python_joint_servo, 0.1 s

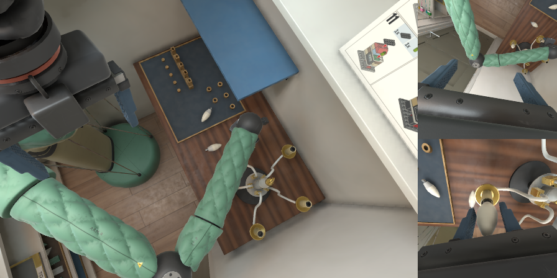R joints 76 43 -91 101 77 -82 -158, 781 -191 269, 1 -2 -100, 60 -80 2, 46. L joints 124 1 -71 91 126 -89 43, 464 -317 932, -6 -28 -96, 83 51 -20, 110. Torso joints 916. Base. Camera 601 -400 1215, 5 24 -97, 99 -11 2
right.servo_j([1.332, 0.751, -1.590, 1.756, 1.338, -1.433, -2.759])
right.gripper.move(0.046)
left.servo_j([2.166, 0.024, -1.241, 1.581, 2.193, -1.555, 0.752])
left.gripper.move(0.110)
torso.move(0.916)
base.move(0.000, 0.000, 0.000)

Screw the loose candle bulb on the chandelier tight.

right.servo_j([1.349, 0.750, -1.610, 1.751, 1.357, -1.423, -2.875])
right.gripper.move(0.029)
left.servo_j([2.166, 0.025, -1.240, 1.581, 2.194, -1.556, 0.752])
torso.move(0.915)
